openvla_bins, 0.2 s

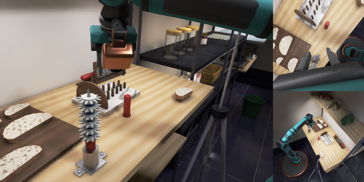R -69 -58 590, -11 77 63, 97 -4 22, 52. Base. Camera 430, 6 -91 -42

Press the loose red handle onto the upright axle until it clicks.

137 135 165 116 112 115 120 128 128 128
